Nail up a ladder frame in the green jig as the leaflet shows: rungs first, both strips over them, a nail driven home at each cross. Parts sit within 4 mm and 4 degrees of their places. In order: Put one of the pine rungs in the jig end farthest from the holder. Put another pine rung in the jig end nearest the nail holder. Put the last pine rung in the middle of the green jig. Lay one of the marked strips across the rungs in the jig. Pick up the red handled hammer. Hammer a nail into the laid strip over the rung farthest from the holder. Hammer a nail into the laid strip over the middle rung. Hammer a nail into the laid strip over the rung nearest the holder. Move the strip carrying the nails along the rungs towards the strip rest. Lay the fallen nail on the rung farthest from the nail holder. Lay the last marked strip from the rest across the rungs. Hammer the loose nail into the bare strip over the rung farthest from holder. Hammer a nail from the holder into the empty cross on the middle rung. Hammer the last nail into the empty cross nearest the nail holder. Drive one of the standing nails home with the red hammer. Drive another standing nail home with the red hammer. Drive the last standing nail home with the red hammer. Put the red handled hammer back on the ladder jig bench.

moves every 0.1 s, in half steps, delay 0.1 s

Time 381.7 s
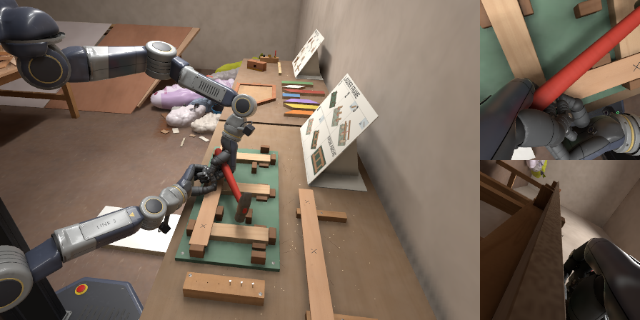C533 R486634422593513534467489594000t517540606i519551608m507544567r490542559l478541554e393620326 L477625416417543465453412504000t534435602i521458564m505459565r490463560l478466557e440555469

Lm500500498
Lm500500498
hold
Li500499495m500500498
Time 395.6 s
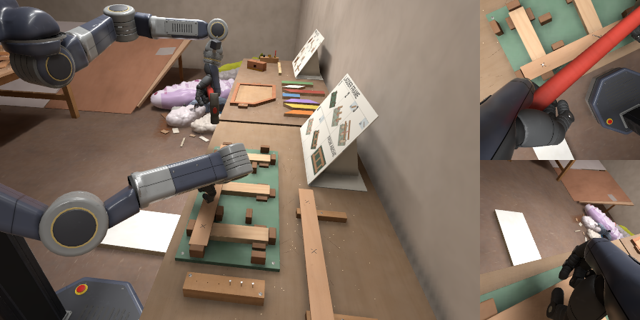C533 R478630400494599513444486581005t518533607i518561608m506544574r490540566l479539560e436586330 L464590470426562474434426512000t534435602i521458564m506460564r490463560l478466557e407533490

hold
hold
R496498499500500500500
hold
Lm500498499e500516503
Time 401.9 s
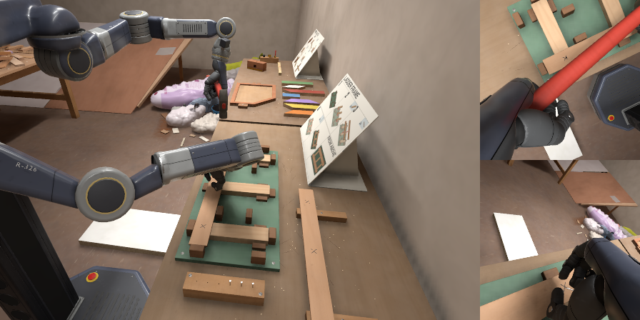C533 R483630413492599512443485581005t518533607i518561608m506544574r490540566l479539560e442583346 L469590485425561476435424509000t534435602i521458564m505460564r490463560l478466557e413538505

Li500500496 B502510500
Lm500498498r499493492 B502510500
Li499500496 B502509500
Lm499498498 B502509500
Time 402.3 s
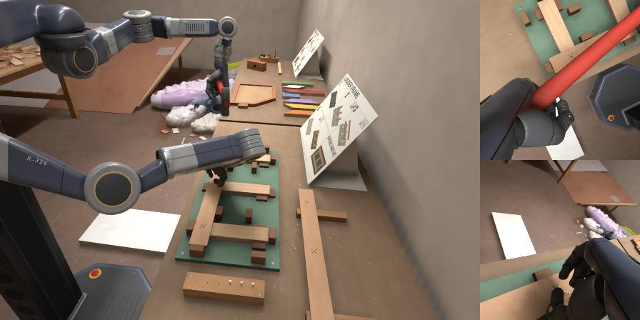C533 R484630418492599512443485581005t518533607i518561608m506544574r490540566l479539560e443584351 L470590490425561476435424509000t534435602i521458564m506460564r490463560l478466557e414538510

B502508500
B502507500
B501506500
B501504500
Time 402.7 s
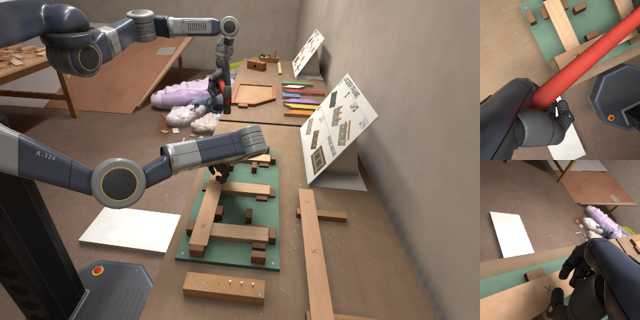C533 R486630421492599512443485581005t518533607i518561608m506544574r490540566l479539560e445584354 L472590493425561476435424509000t534435602i520458564m505460564r490463560l478466557e415538513

B501503500
hold
L497498497500500500500 B498494500
Li500499495 B497487500
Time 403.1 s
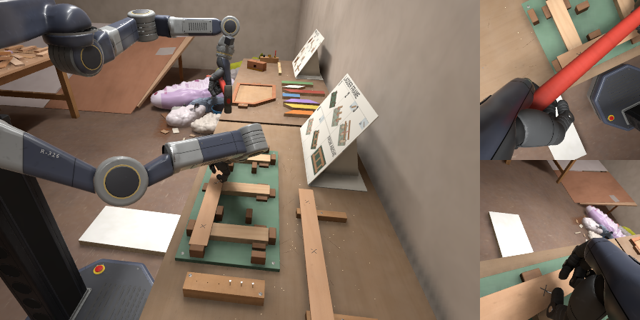C533 R486630423492599512443485581005t518533607i518561608m506544574r490540566l479539560e445584355 L472590494425561476435424509000t534435602i520458564m505460564r490463560l478466557e416538514

hold
L497492492
hold
hold
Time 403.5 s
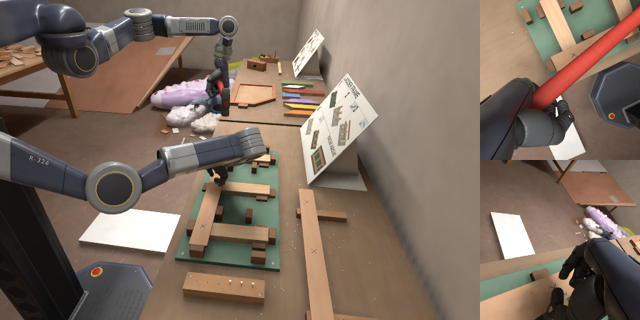C533 R485629418492599513443485581005t518533607i518561608m506544574r490540566l479539560e444584352 L470589490424561478436424508000t534435602i521458564m505460564r490463560l478466557e415538511

hold
hold
Lm501499498
Li500499496
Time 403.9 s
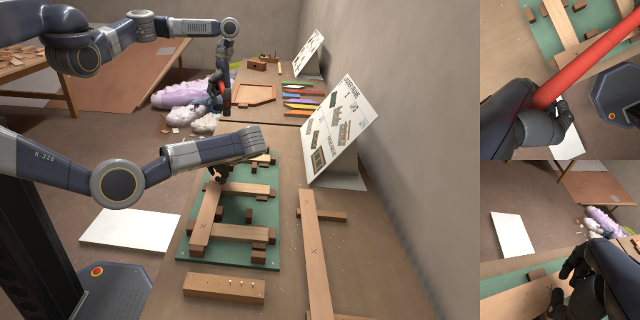C533 R485630420492599512443485581005t518533607i518561608m506544574r490540566l479539560e444584352 L471590492424561477436423508000t534435602i521458564m505460564r490463560l478466557e415538511

hold
hold
L497498497500500500500m500498498
hold
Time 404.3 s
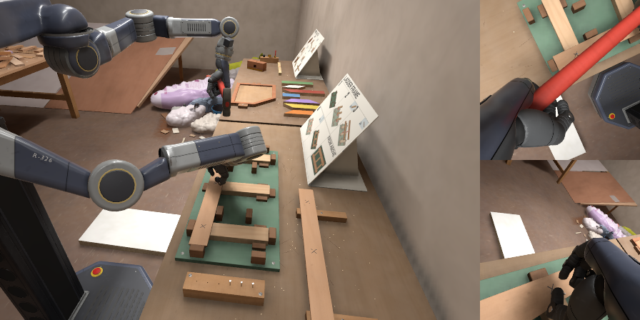C533 R485630420492599512443485581005t518533607i518561608m506544574r490540566l479539560e444584352 L471590491424561477436424508000t534435602i521458564m506460564r490463560l478466557e415538511

Lm499498498
hold
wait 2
R497498497
hold
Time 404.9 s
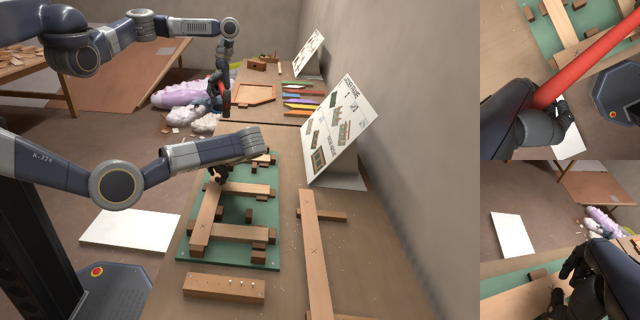C533 R485630420492599512443485581005t518533607i518561608m506544574r490540566l479539560e444584352 L471590491423561478437423507000t534435602i521458564m505460564r490463560l478466557e416537511

R500504503
R506514514500502500500
R508520521
R507520518499502499500
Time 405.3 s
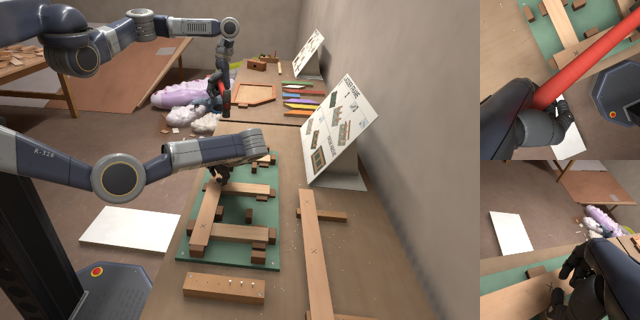C533 R486632422491599512443485581005t518533607i518561608m506544574r490540566l479539560e445582355 L471590491423561478437423507000t534435602i521458564m505460564r490463560l478466557e416537511

R504516510 Li500500496
R499514501 Lm500499498
R496510499
R496502496
